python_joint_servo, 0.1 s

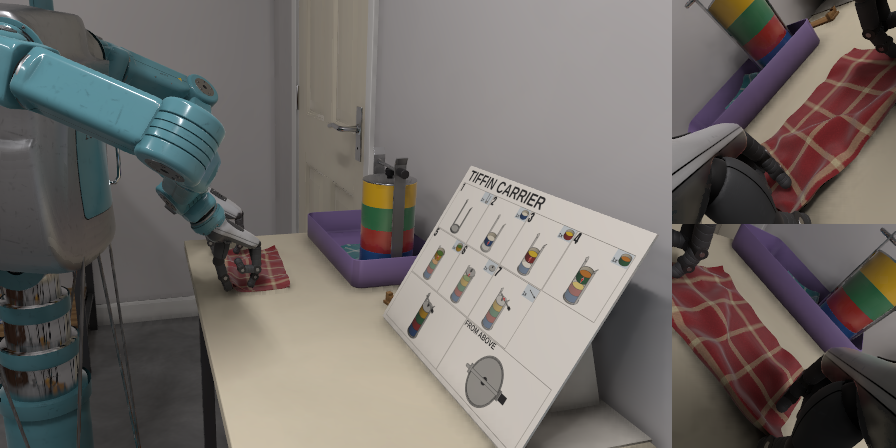R joints 80 25 -118 117 18 -68 98, 393 -43 797, 0 0 -100, 94 35 0, 17, tips 15 24 124, 15 70 125, 6 43 72. L joints 75 45 -119 132 9 -80 109, 356 164 800, 0 0 -100, -100 0 0, 17, tips 15 -24 124, 15 -70 125, 7 -43 73. Torso joints 308. Base. Camera 436 -1185 1232, 12 96 -27, 99 -12 2
right.servo_j([1.396, 0.437, -2.062, 2.050, 0.308, -1.191, 1.711])
right.gripper.move(0.017)
right.move_thumb(0.015, 0.024, 0.124)
right.move_index(0.015, 0.070, 0.125)
right.move_middle(0.006, 0.043, 0.072)
left.servo_j([1.307, 0.782, -2.084, 2.303, 0.152, -1.399, 1.904])
left.gripper.move(0.017)
left.move_thumb(0.015, -0.024, 0.124)
left.move_index(0.015, -0.070, 0.125)
left.move_middle(0.007, -0.043, 0.073)
torso.move(0.308)
base.move(0.000, 0.000, 0.000)

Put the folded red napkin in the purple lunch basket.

right.gripper.move(0.019)
right.move_thumb(0.015, 0.023, 0.125)
right.move_index(0.015, 0.071, 0.126)
right.move_middle(0.007, 0.044, 0.074)
left.gripper.move(0.018)
left.move_thumb(0.015, -0.023, 0.124)
left.move_index(0.015, -0.071, 0.125)
left.move_middle(0.007, -0.043, 0.074)
